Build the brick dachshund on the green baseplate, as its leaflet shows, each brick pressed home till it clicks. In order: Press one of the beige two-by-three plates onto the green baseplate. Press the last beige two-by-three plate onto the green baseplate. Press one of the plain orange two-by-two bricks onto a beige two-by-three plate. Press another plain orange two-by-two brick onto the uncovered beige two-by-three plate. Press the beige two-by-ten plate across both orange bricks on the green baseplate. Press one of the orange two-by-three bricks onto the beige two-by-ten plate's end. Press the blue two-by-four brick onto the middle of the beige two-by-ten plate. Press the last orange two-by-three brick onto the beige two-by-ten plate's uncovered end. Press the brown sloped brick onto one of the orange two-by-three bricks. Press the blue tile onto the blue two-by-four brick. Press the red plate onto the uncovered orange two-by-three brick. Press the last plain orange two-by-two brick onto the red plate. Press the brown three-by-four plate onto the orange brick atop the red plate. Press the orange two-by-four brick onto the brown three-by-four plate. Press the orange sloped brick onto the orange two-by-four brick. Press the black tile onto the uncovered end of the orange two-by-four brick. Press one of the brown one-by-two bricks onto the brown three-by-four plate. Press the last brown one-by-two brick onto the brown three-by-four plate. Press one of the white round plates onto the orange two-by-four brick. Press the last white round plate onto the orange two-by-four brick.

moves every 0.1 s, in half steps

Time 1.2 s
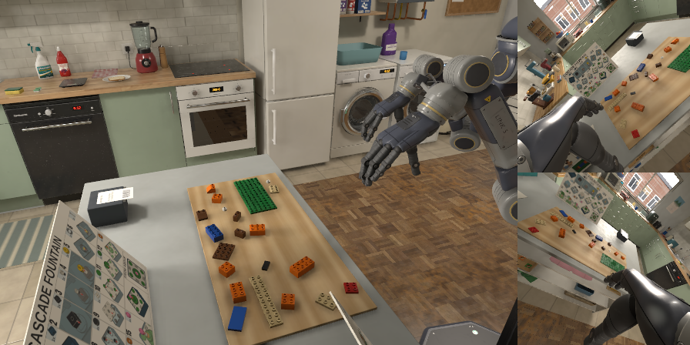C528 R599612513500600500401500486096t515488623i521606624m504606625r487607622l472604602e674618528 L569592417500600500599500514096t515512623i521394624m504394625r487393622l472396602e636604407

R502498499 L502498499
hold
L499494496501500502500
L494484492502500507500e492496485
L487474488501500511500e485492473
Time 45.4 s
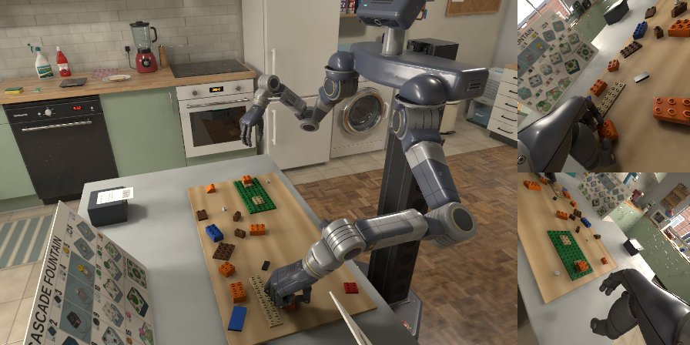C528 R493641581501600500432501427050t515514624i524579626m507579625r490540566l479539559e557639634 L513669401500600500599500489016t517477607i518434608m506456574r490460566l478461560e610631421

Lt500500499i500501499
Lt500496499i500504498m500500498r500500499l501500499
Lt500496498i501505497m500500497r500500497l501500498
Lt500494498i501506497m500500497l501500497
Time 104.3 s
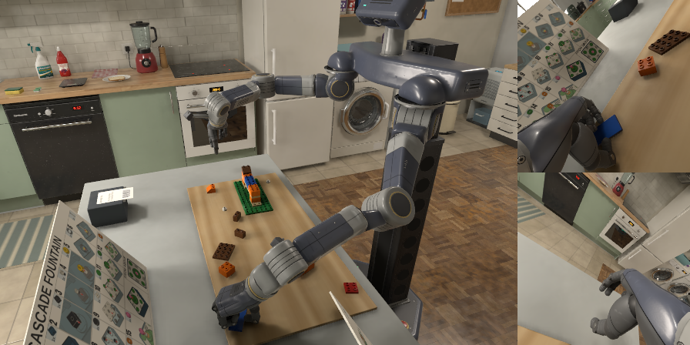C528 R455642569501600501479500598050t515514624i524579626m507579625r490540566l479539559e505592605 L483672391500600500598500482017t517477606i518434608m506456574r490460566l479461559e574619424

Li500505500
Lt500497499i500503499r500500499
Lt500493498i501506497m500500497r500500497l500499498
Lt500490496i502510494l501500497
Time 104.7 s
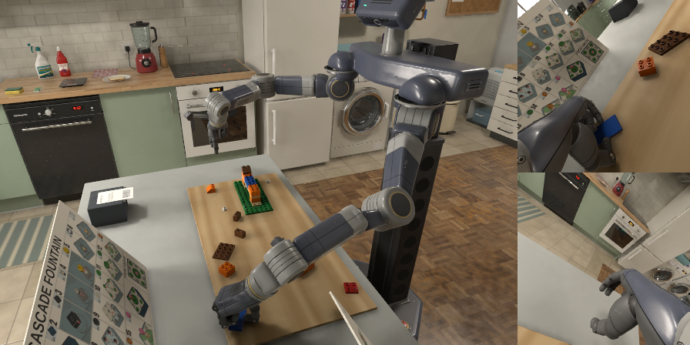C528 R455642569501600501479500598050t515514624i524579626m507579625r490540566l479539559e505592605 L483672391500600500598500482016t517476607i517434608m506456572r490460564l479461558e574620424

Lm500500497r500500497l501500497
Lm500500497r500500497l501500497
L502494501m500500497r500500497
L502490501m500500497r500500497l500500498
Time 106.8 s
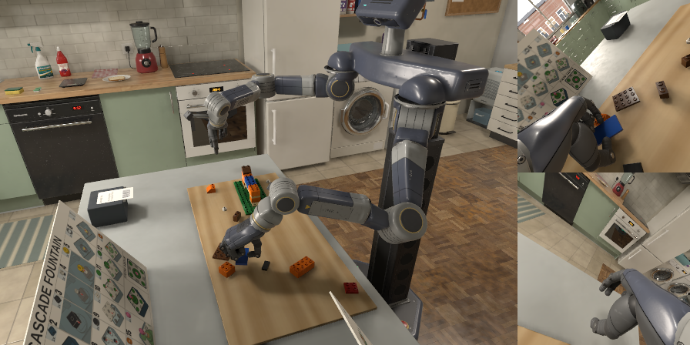C528 R455642569501600501479500598050t515514624i524579626m507579625r490540566l479539559e505592605 L485662436501600501600499495016t517475607i518434608m506455563r490458556l478458551e585633428

L508482619502490501500e479512518
L506484618500490500500
L506484618501490498500
L506484618503490499500
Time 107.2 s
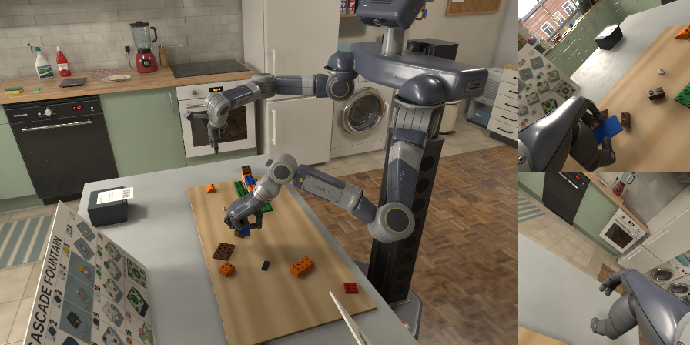C528 R455642569501600501479500598050t515514624i524579626m507579625r490540566l479539559e505592605 L486658462501600501600499503016t517475607i518434608m506455563r490458556l478458551e579636432

L506484618503492499500e449496532
L507484616501492498500e441490535
L507484616501490498500e438490542
L507484616503490499500e436488550
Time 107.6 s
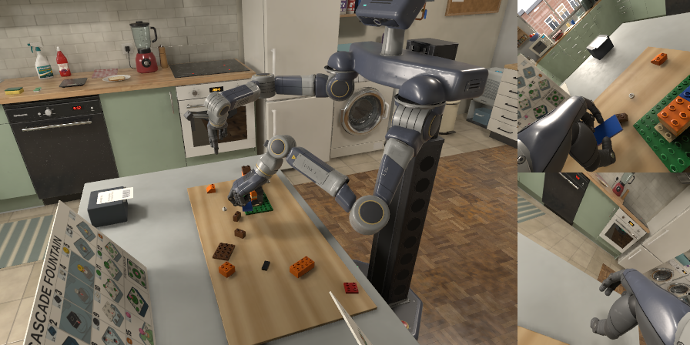C528 R455642569501600501479500598050t515514624i524579626m507579625r490540566l479539559e505592605 L487655487501600502599498510016t517475607i518434608m506455563r490458556l478458551e567635441

L506482618502490501500e434484558
L507484616502490501500e435482565
R503498499 L507486612502490501500e441480571
L507488603502492501500e449480573
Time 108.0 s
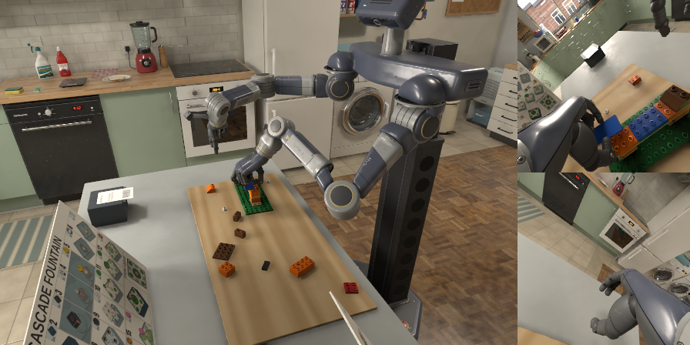C528 R455642569501600501479500598050t515514624i524579626m507579625r490540566l479539559e505592605 L488652513501600504598499518016t517475607i518434608m506455563r490458556l478458551e553631454

L507498587501494498500e462486564
L506510566501494498500e476492551
L505518539502496501500
L503520515
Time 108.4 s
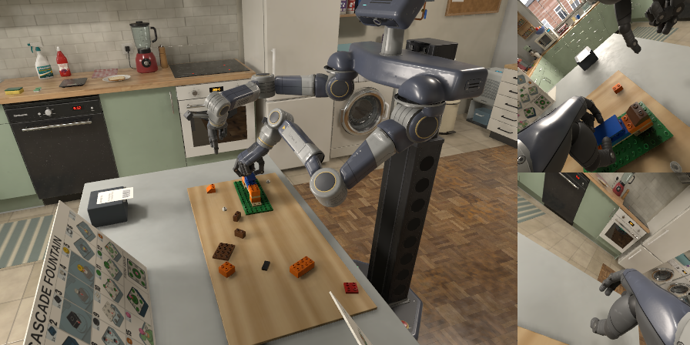C528 R455642569501600500479500598050t515514624i524579626m507579625r490540566l479539559e505592605 L489654528501600504598498522016t517475607i518434608m506455563r490458556l478458551e548629465

L504514502
hold
hold
hold
hold
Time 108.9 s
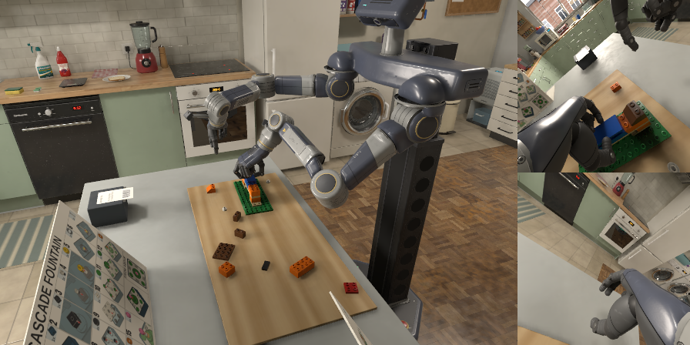C528 R455642569501600500479500598050t515514624i524579626m507579625r490540566l479539559e505592605 L489656529501600504598498522016t517475607i518434608m506455563r490458556l478458551e548630466

hold
L502498496
hold
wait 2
L504502500
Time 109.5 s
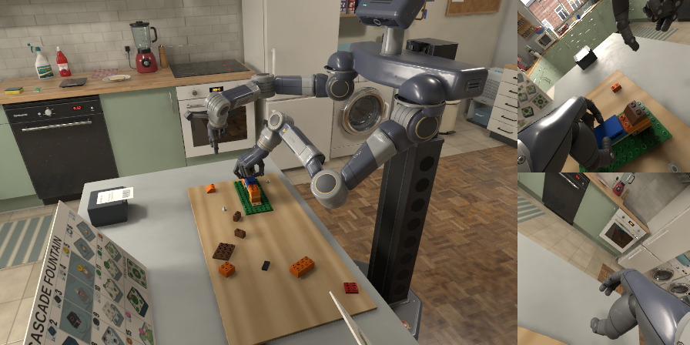C528 R455642569501600500479500598050t515514624i524579626m507579625r490540566l479539559e505592605 L489656528501600504598498522016t517475607i518434608m506455563r490458556l478458551e549630465

L504504500502498501500
L504506497
L502508496
hold
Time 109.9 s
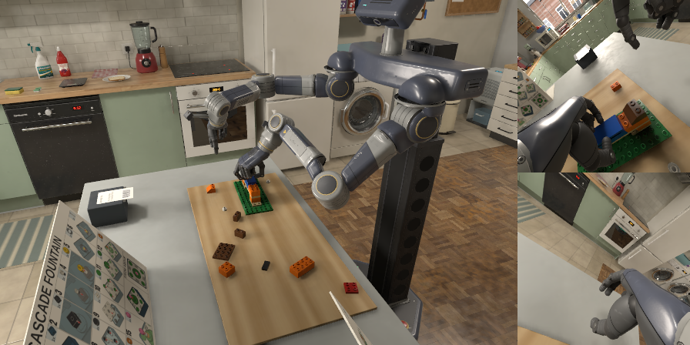C528 R455642569501600500479500598050t515514624i524579626m507579625r490540566l479539559e505592605 L489657528500600505597498523016t517475607i518434608m506455563r490458556l478458551e549631465

Lt499491495i501510496r500499500
hold
hold
L502512496t501486493i503515494
L502522496t501482491i504518491
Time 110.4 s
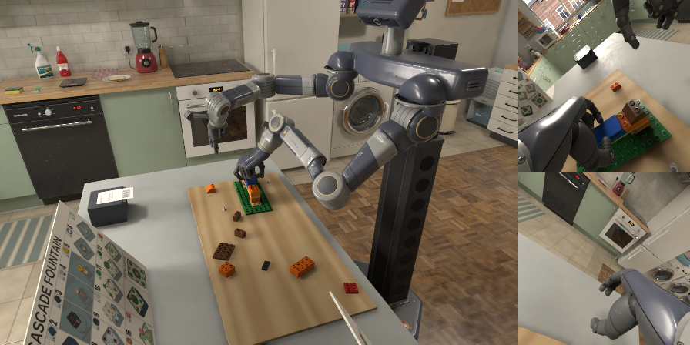C528 R455642569500600500479500598050t515514624i524579626m507579625r490540566l479539559e505592605 L489657528500600505597499523016t517475607i518433608m506455563r490457556l478458551e550632465

L504528497
L503534499t501482493i502519490
hold
hold
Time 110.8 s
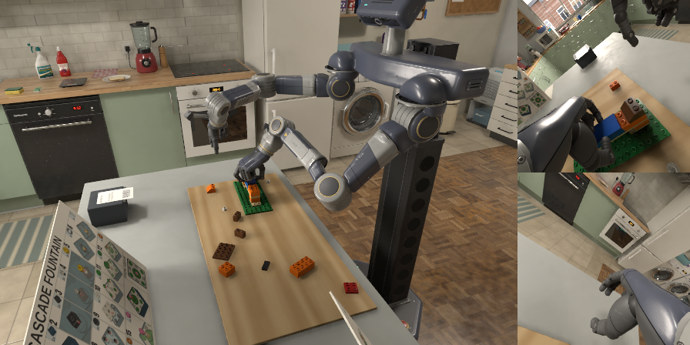C528 R455642569500600500479500598050t515514624i524579626m507579625r490540566l479539559e505592605 L489659529499600506597499522016t516475606i517433607m506455563r490457556l478458551e551633465

L502520496
hold
Lt502487496i503515494
L502512496t500495499i500506499
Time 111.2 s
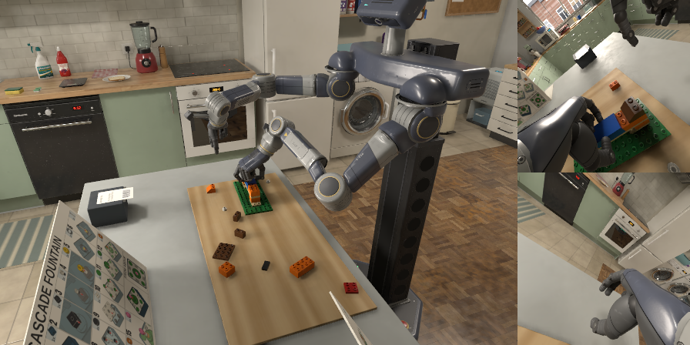C528 R455642569500600500479500598050t515514624i524579626m507579625r490540566l479539559e505592605 L489659528500600506597499522016t517475605i518433607m506455563r490457556l478458551e550633465

L502504496t499501500i499500500
L501502498t499502500i499498500
L501496498t499504500i500496500
R503496499500500500500 L501482498
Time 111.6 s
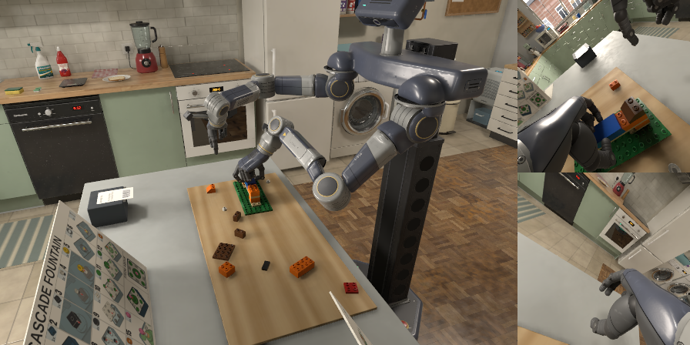C528 R455642569501600500479500598050t515514624i524579626m507579625r490540566l479539559e505592605 L489659528501600505597498523020t516478606i517430608m506455563r490457556l478458551e550633465

L503472499
L503478499i499498500m500501505r500500503l500501501
Lm500502507r500501504l501502505
Lt500500501m500502508r500504505l500502504
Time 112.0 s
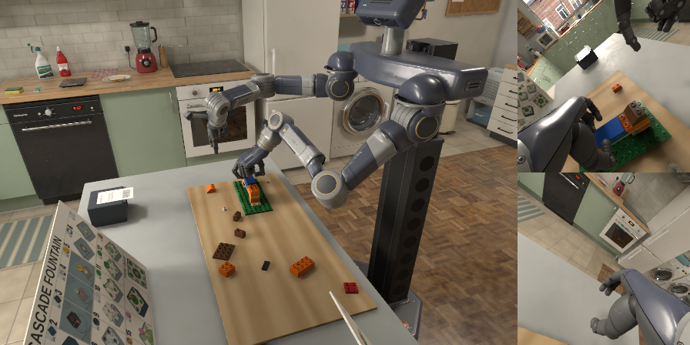C528 R455642569501600500479500598050t515514624i524579626m507579625r490540566l479539559e505592605 L489655528501600505597498523022t516479606i517427608m506457568r490458559l478460554e549631466

Lm500500506r500502505l501501506
Lt501496501i501504500m500499505r500501506l501501505
L504498500502500501500t501488500i501512500
L504498502501500503500t501492500i501503500
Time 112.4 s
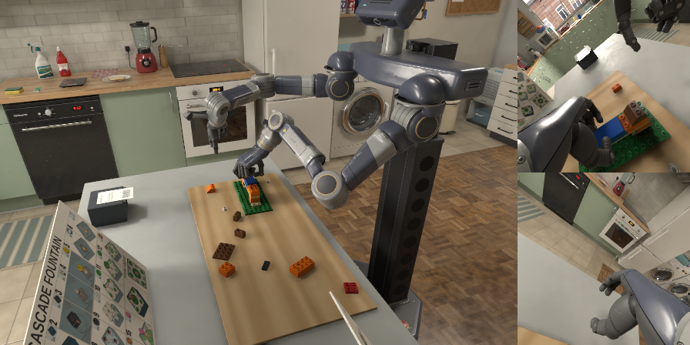C528 R455642569501600500479500598050t515514624i524579626m507579625r490540566l479539559e505592605 L489655528500600506597499523012t517472607i517434608m506456574r490460566l479461559e549631466

L504500502501500503500t501493497i501506497m500500498r500500499l500500499
Lt501500500i500504500m499500500r500500501l500500501
L503502499t500497500l500500501
L501504498t500500501i500503501m500500501r500500501l500500501e498496495
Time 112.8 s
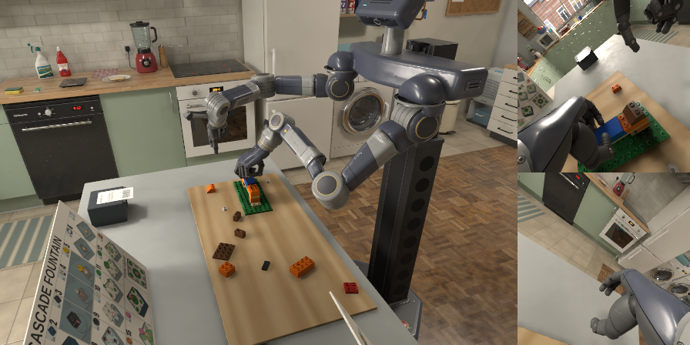C528 R455642569501600500479500598050t515514624i524579626m507579625r490540566l479539559e505592605 L489656529499600506597499523006t518468606i518438608m506457574r490460566l479461560e549631466

L503516499t499498500
L503526499t500497498i501506497m500500499r500500498l500500499
L503528499t500499500i500501500m500500501r500500499
R503500499 L504534497i500501500m500500501
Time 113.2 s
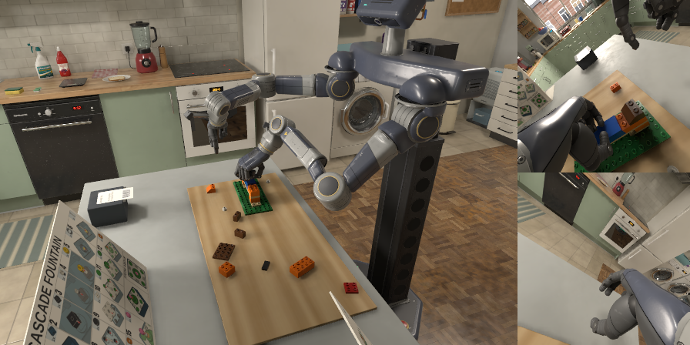C528 R455641569501600500479500598050t515514624i524579626m507579625r490540566l479539559e505592605 L489658529498600507597501523002t517466604i519441605m506457574r490460565l478461559e550632465

L505534498t500497500i500503500m500500498r500500498l501499498
L504530497t501495500i501505500m500500497r500500497l501499497
L504516497m500500497
L507500499m500500497r500500497l501500498
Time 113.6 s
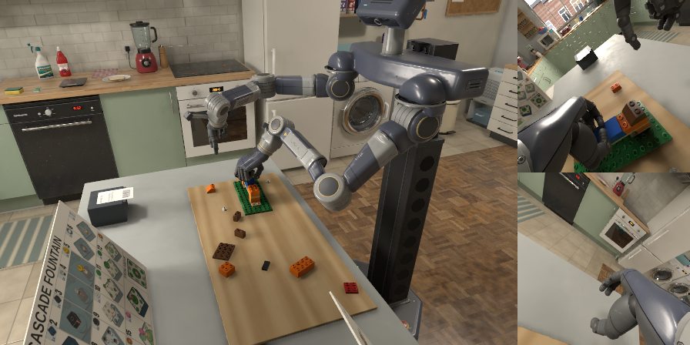C528 R455642569501600500479500598050t515514624i524579626m507579625r490540566l479539559e505592605 L488658528498600506597500523000t518461603i520444604m506457571r490460562l479460556e550632465

L511490501t500500502i499501502m500500497r500500497l500500498
L508484502i499499502m500500497l500500498
L504484500t499506503i498494503m500500502r500500502l500500502
Lr500500503
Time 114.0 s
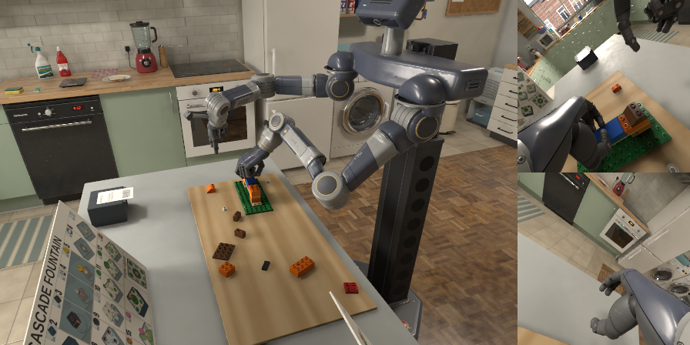C528 R455642569501600500479500598050t515514624i524579626m507579625r490540566l479539559e505592605 L489656529499600506597499523000t518463605i519443606m506457568r490460561l479460555e549632465

Li499496502m500500503
Lm500500502r500500502l500500502
Lm500500502r500500502
L503498499t500505500i499494499m500500502r500500502l500500502
L503494499t499513500i498486499m500500502r500500502
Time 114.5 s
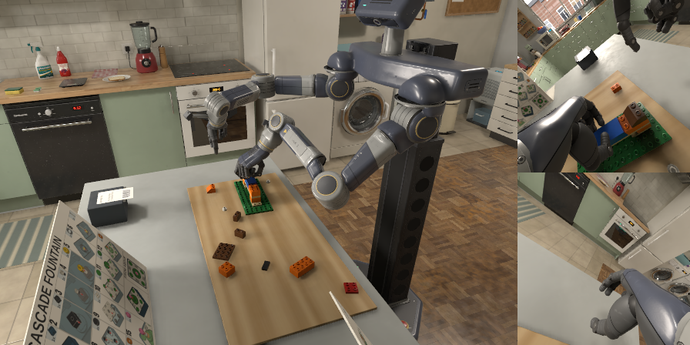C528 R455642569501600500479500598050t515514624i524579626m507579625r490540566l479539559e505592605 L489656529499600506597499523005t517468606i518438608m506457573r490460565l479460559e549631465

L505492496t498515501i498484499
R503498499 L511488483
L521486464500502500500t498506500
L535494442500504500500t499503500i500498500
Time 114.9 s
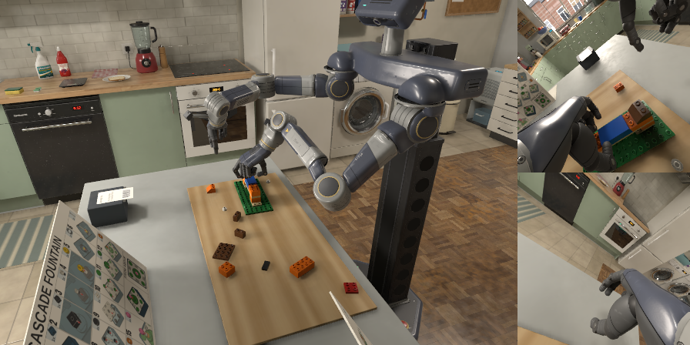C528 R455642569501600500479500598050t515514624i524579626m507579625r490540566l479539559e505592605 L491654525499600506598499522028t515483607i516422607m506457574r490460566l479460559e551632463

L545502422498506499500t501502500e551526436
L553508408498506499500t501501500e566530429
L556508401498508499500e583534428
L558508397498508499500e594534436
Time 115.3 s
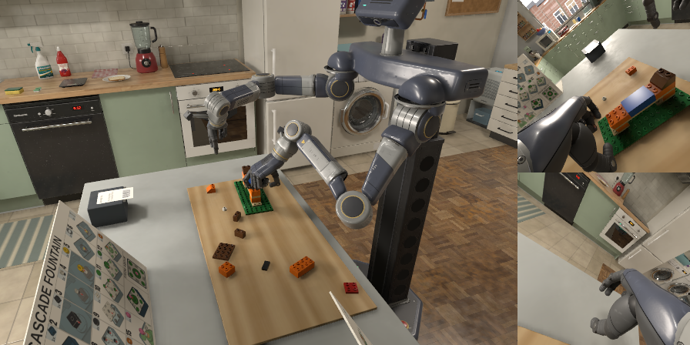C528 R455642569501600500479500598050t515514624i524579626m507579625r490540566l479539559e505592605 L502655506500600505599499517030t516484607i516422607m506457574r490460566l479460559e565639448

L555508398497506501500e603530445
L557510399498506499500e609526455
L557510399498508499500e615522465
L556510396498506499500e618518476
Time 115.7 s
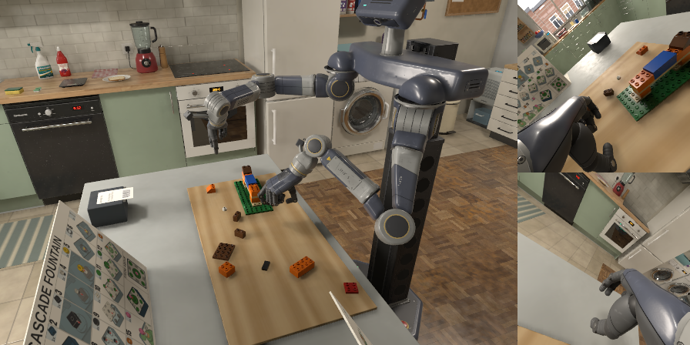C528 R455642569501600500479500598050t515514624i524579626m507579625r490540566l479539559e505592605 L514657484499600504599500511030t516484607i516422607m506457574r490460566l479460559e590645438

L556510396498506499500e617510487
L558508397496506498500
L559508395496506498500
L558510397498506499500
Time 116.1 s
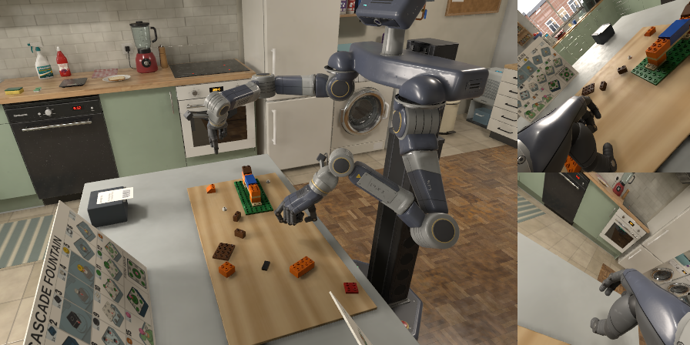C528 R455642569501600500479500598050t515514624i524579626m507579625r490540566l479539559e505592605 L526659461500600503600500507030t516484607i516422607m506457574r490460566l479460559e615647437

L558510397498508499500e593486508
L556510396498508499500e580480506
L556510396498506499500e568480508
L558508397497506501500e557480507
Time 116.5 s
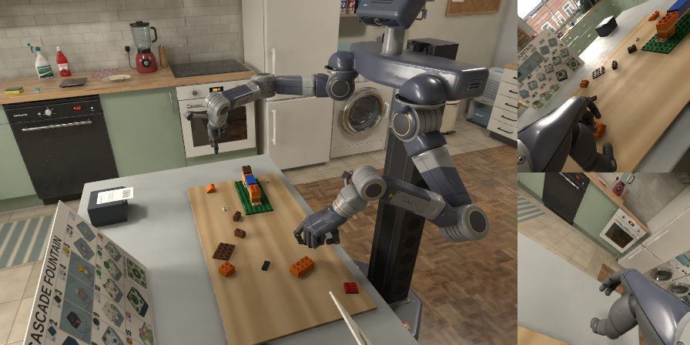C528 R455642569501600500479500598050t515514624i524579626m507579625r490540566l479539559e505592605 L538661439500600502600500501030t516484607i516422607m506457574r490460566l479460559e634644440

L557508399497506501500e547480504
L553508406498506499500
L549508415498506499500e515494506
L541512431498506499500e497512514
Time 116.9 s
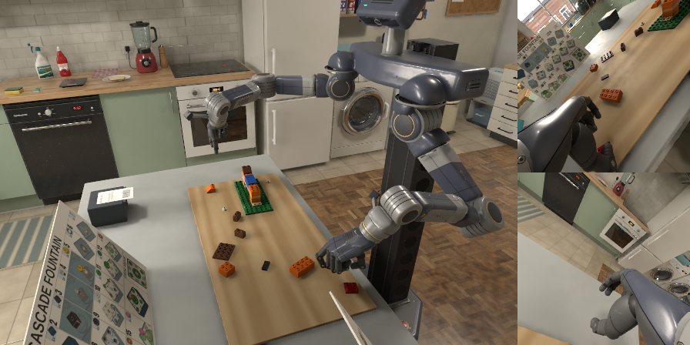C528 R455642569501600501479500598050t515514624i524579626m507579625r490540566l479539559e505592605 L550663418500600501600500497030t516484607i516422607m506457574r490460566l479460559e641641441

L530516450e488518514
L516520474498502499500e485520515
L505520494e487518516
Le493512510
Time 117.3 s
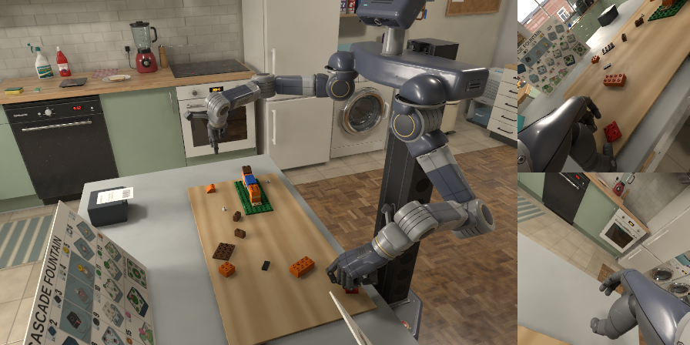C528 R455642568501600501479500598050t515514624i524579626m507579625r490540566l479539559e505592605 L553667411500600500600500495030t516484607i516422607m506457574r490460566l479460559e639645445

L501502503
hold
hold
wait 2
L501498503
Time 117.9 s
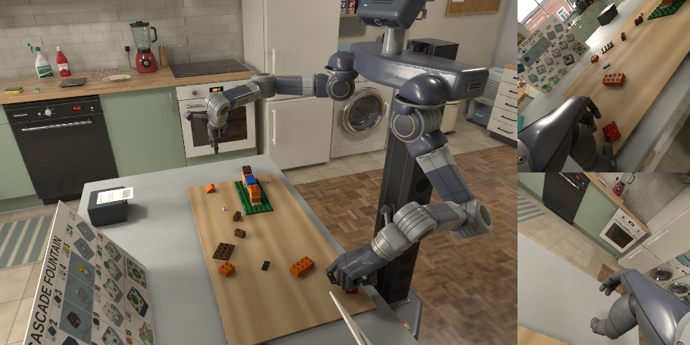C528 R455642569501600501479500598050t515514624i524579626m507579625r490540566l479539559e505592605 L553668411500600500600500495030t516484607i516422607m506457574r490460566l479460559e639645446

L500498504
hold
hold
L503504504t500499499i500502500e491514513
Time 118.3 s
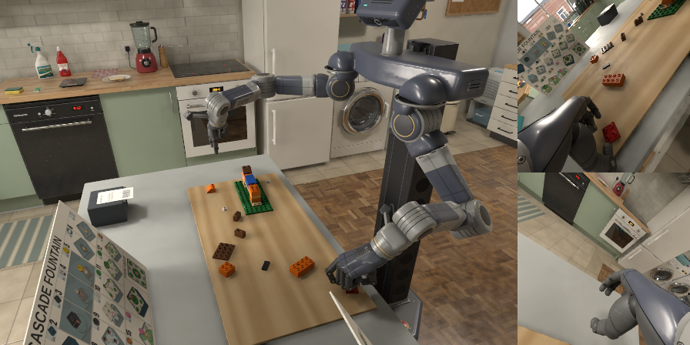C528 R455642569501600501479500598050t515514624i524579626m507579625r490540566l479539559e505592605 L553668411500600500600500495030t516484607i516422607m506457574r490460566l479460559e639645446

L504510505t500495499i500505500e482524527
L504514505499498502500e482524527
L503516504t501495500i501505501e486518522
L504514502500500500500t501497500i501505500e488512514
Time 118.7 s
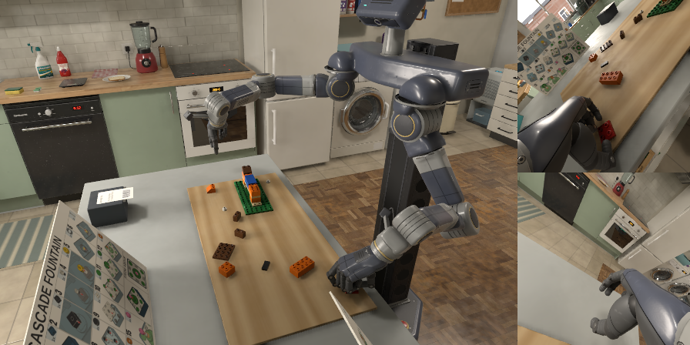C528 R455642569501600501479500598050t515514624i524579626m507579625r490540566l479539559e505592605 L554671412499600500600501495022t516479606i517427608m506457574r490460566l479460559e635650451

L502510501i501505500e491508509
L502506501t500498500i500505500
Li500505500
Lt500497500i500505500
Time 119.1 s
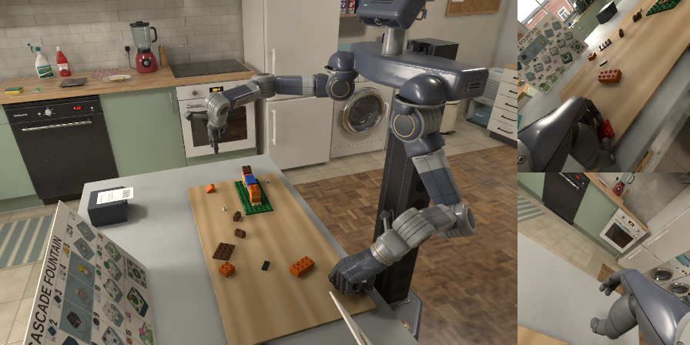C528 R455642569501600501479500598050t515514624i524579626m507579625r490540566l479539559e505592605 L554672412500600500600500495017t517477607i517434608m506457574r490460566l479460559e634651453

Lt501496500i501505500
Lt500498499i500502499
Lt501497498i501504498m500500498r500500498l500500499
Lt501495498i501506497m500500497r500500497l500500498
Lt500494498m500500497l500500497
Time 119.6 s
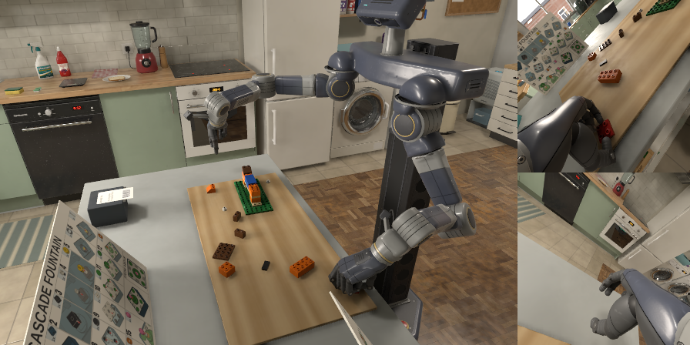C528 R455642569501600501479500598050t515514624i524579626m507579625r490540566l479539559e505592605 L554672412500600500600500495015t517476607i517434608m506457572r490460565l478460558e634651453

L502494501i501508497m500500497r500500497
L502490501t500493498i501509497m500500497r500500497l501499498e489504499
L500484500t500493497m500500497l501499498e485506499
L499480502t500492497i502510496m500500497r500499498l500499498e488502496
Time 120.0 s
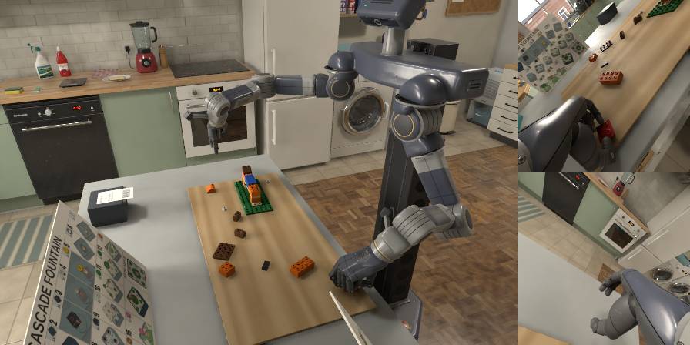C528 R455642569501600501479500598050t515514624i524579626m507579625r490540566l479539559e505592605 L554671412500600500600500495015t517476607i517434608m506457568r490460561l479460555e632652452

L501486503e493500496
Lt500491496i502511495m500499498r499499498l500500498
hold
Lt500489495i502512494m500499498r500499498l500499498
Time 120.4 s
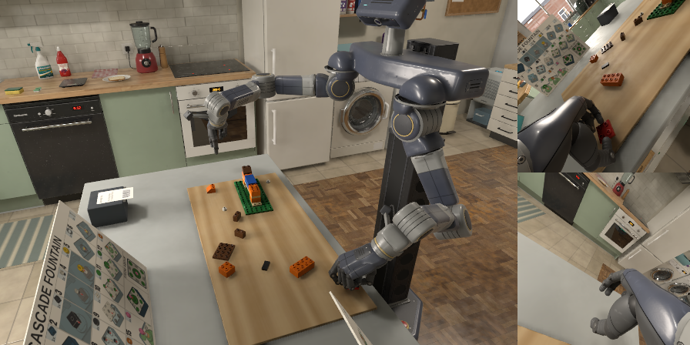C528 R455642569501600501479500598050t515514624i524579626m507579625r490540566l479539559e505592605 L554669412500600500600500495016t517475608i517434609m506456566r490459559l478459553e632652452

L501498503
L493492519500498500500e486510509
L480486539t500488495i502513494m500499498r500499498l500500499e469520520
L464484560502496501500e451528533
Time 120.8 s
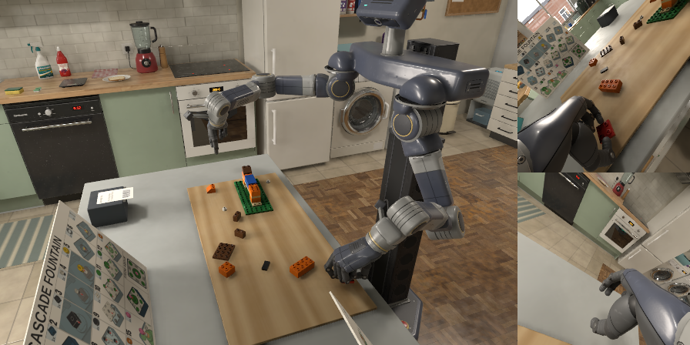C528 R455642568501600501479500598050t515514624i524579626m507579625r490540566l479539559e505592605 L550667417500600500600500497016t517475608i517434609m506455564r490458557l478458552e628654454

L453484577503494499500e441530544
L447484594503492499500e451524542
L442484603503492499500e467514528
L438482605502492501500e474508511
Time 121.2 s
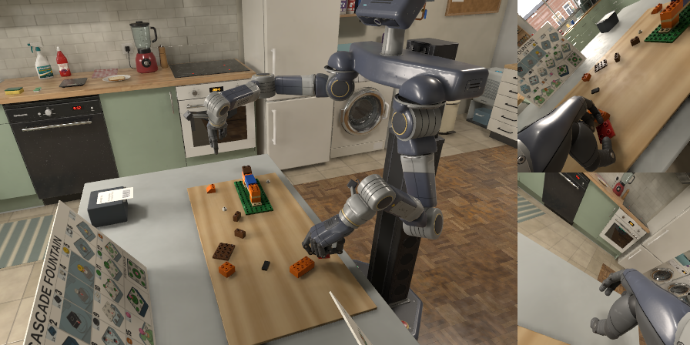C528 R455642569501600501479500598050t515514624i524579626m507579625r490540566l479539559e505592605 L540664435500600502600500502016t517475608i517434609m506455563r490457556l478458551e618659463

L438482605502492501500e473502495
L438484605504492502500e469498477
L439482604504492502500e459492463
L439482604504492502500e444484453
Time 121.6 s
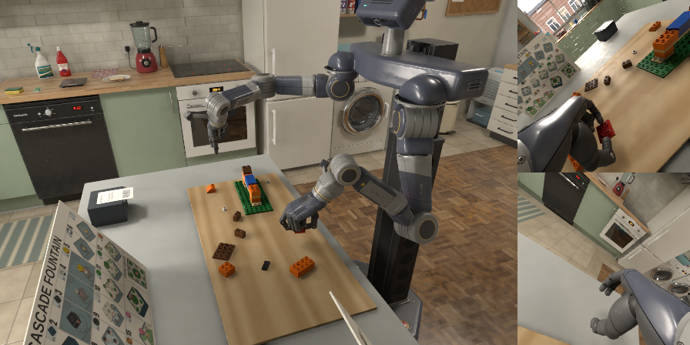C528 R455642569501600501479500598050t515514624i524579626m507579625r490540566l479539559e505592605 L524660461500600504600500508016t517475608i517434609m506455563r490457556l478458551e611659459

L438482605504492502500
L437484607504492500500
L437484607504492500500
L437482607504492502500
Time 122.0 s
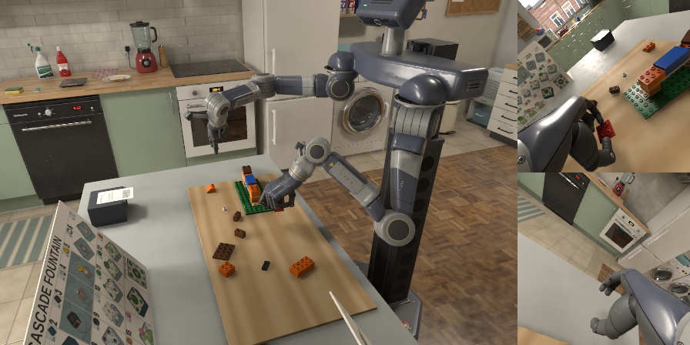C528 R455642569501600501479500598050t515514624i524579626m507579625r490540566l479539559e505592605 L510657484500600506599500515016t517475608i517434609m506455563r490457556l478458551e591653450

L440482606504492502500e389460505
L442482603504492502500e395458520
L447484594504494502500e408462533
L457490579504496502500e430470536
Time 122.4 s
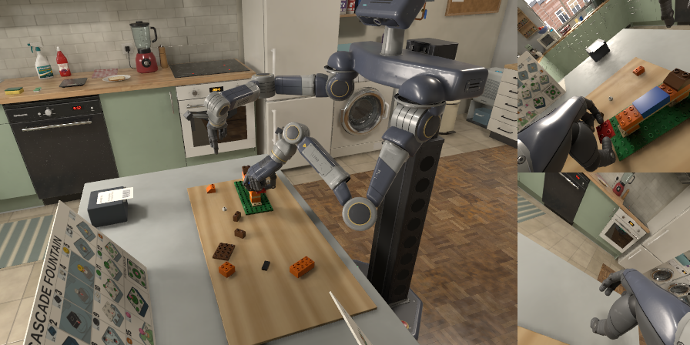C528 R455642569501600501479500598050t515514624i524579626m507579625r490540566l479539559e505592605 L498653503499600507598500519016t517475608i517434609m506455563r490457556l478458551e568644454

L468496562504496502500e449478532
L480504539
L493512519
L500508504
